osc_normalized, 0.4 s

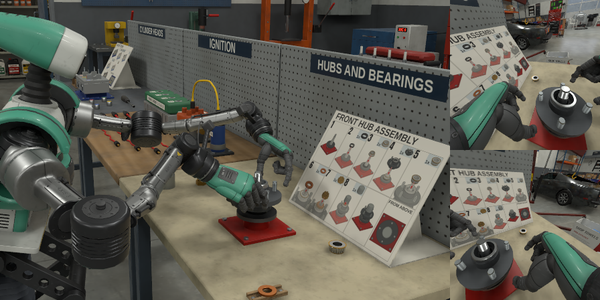R 560 -162 107, 38 39 -84, 79 -61 7, 41, tips 15 9 124, 15 86 125, 6 43 74, -10 41 65, -21 39 59. L 665 -21 107, -26 -44 -86, -78 62 -8, 38, tips 15 -11 125, 15 -84 125, 6 -43 74, -10 -40 65, -22 -39 59. Base. Camera 260 -1251 572, 21 94 -28, 98 -21 1

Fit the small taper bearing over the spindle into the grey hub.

[0.430, -0.200, 0.049, -0.106, 0.169, 0.009, 0.11, 0.000, 0.000, 0.000, 0.000, 0.000, 0.000, 0.000, 0.000, 0.000, 0.000, 0.000, 0.000, 0.000, 0.000, 0.000, -0.002, 0.488, 0.173, 0.060, -0.013, 0.016, 0.17, 0.000, 0.000, 0.000, 0.000, 0.000, 0.000, 0.000, 0.000, 0.000, 0.000, 0.000, 0.000, 0.000, 0.000, 0.000, 0.000, 0.000, 0.000]
